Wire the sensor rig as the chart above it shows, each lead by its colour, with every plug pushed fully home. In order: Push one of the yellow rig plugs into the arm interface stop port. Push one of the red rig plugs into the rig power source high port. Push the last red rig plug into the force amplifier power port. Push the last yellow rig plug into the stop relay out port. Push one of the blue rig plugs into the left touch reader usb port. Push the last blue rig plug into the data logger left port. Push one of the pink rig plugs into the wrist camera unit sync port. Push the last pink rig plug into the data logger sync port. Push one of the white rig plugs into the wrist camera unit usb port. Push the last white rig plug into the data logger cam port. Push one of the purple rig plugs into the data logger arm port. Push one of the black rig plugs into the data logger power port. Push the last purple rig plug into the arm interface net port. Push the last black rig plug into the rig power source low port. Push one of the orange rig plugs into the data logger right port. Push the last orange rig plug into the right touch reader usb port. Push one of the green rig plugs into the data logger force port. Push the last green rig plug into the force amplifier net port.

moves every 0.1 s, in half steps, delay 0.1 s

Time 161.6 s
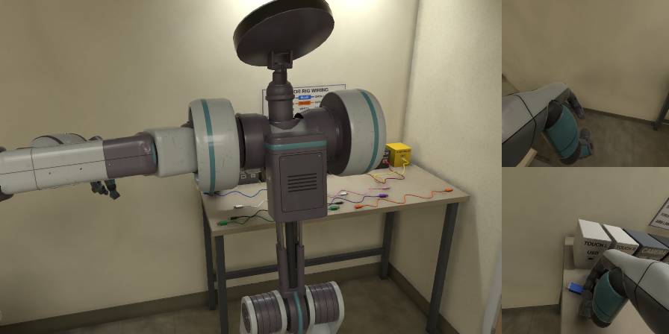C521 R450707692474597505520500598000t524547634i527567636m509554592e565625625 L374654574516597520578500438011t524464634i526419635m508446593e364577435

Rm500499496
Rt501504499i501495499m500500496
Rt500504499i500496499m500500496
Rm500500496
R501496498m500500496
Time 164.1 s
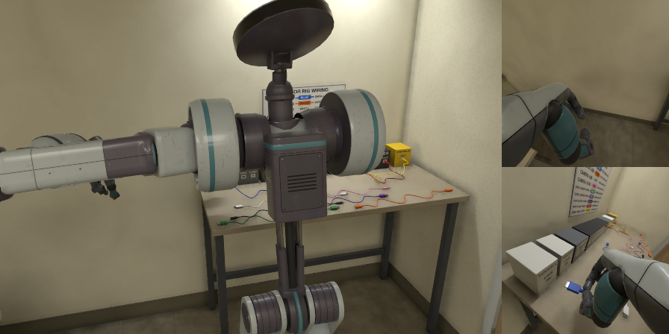C521 R456683681489597523590500544000t524547633i528565636m509556578e547622623 L374654574516597520578500438011t524464634i526419635m508446593e364577435

Rm500500502
R500500500 B501502500
B502505500
B503507500
hold
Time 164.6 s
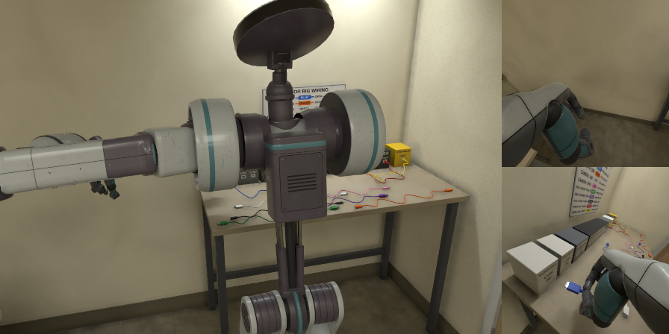C521 R456683681489597523589500545000t524547634i528565636m509556580e546622624 L373653574516597520578500438011t524464634i526419635m508446593e363577435

hold
hold
hold
hold
hold
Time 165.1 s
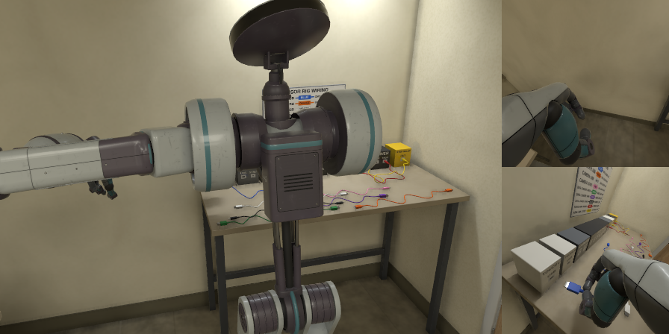C521 R454683681489597523589500545000t524547634i528565636m509556580e544622624 L372654574516597520578500438011t524464634i526419635m508446593e362577435

hold
hold
hold
hold
hold
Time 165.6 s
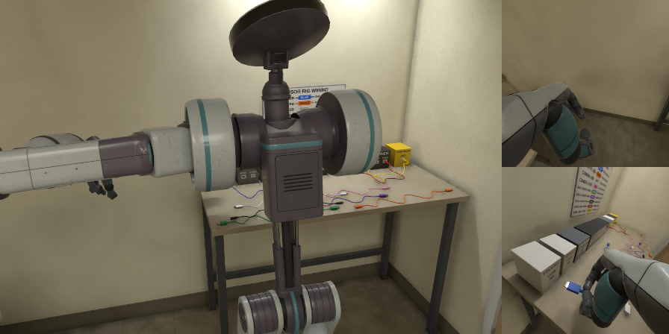C521 R454684681489597523589500545000t524547634i528565636m509556580e544622624 L371654574516597520578500438011t524464634i526419635m508446593e362577435

R499512507500508500500
R497524516500518500500
R496532520500524500500
R497530521502526501500t501505498i501495497
R497526519502522501500t501506497m500500499e456500486
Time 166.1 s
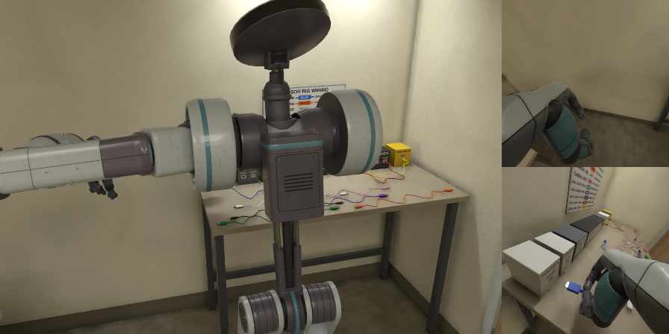C521 R454688684491597524594500535000t524547634i528565636m509556580e539624622 L372654574516597520578500438011t524464634i526419635m508446593e362577435

R501522514500516500500t501507497i501494496e465492491
R501510508501510498500i501493496e480492496
Ri501494496m500500499e493498499
Rt501504498i501496498
hold
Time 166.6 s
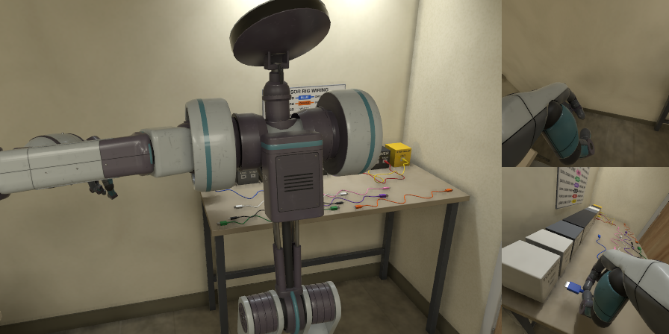C521 R454692687494597525597500523000t524547634i528565636m509556579e531624619 L372654574516597520578500438011t524464634i526419635m508446593e362577435

Rm500500501
hold
hold
hold
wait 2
R501510511497500500500
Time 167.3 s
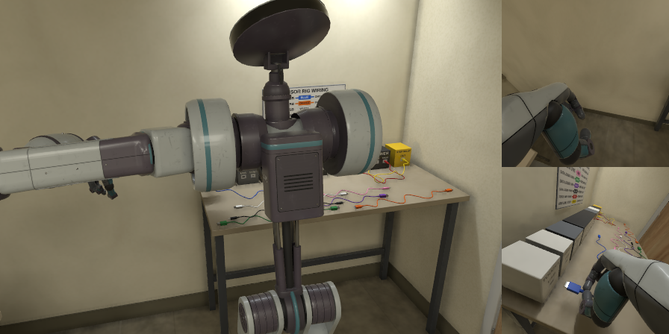C521 R454692687494597525597500523000t524547634i528565636m509556580e532624620 L372654574516597520578500438011t524464634i526419635m508446593e362577435

R499520523
R496524529496502499500
R495520527496502499500t501505498i501495497
R496512523t501506497
R497506516t501507497i501494496m500500499
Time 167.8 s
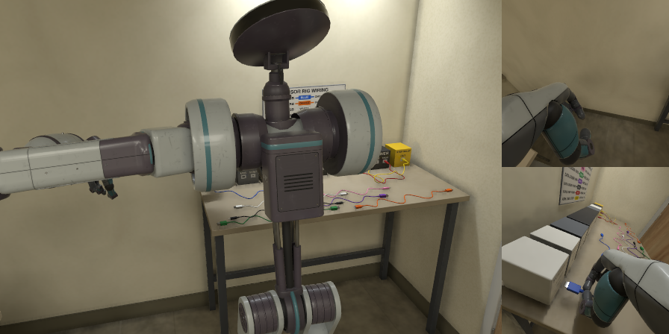C521 R453697693495598521598500522000t524547634i528565636m509556580e525623617 L372654574516597520578500438011t524464634i526419635m508446593e362577435

R499500510t501507496i501493495
Rt501505498i501495497
Rt501504498i501496498
Rm500500501
hold
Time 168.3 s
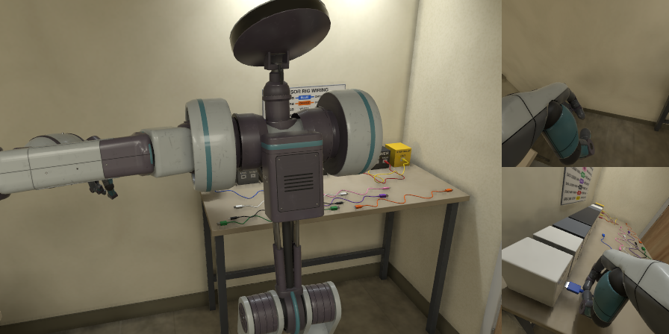C521 R453697694495597522598500522000t524547634i528565636m509556579e523623616 L372654574516597520578500438011t524464634i526419635m508446593e362577435

hold
R497500500
R496500502
R496498505
R498498506
R499500507
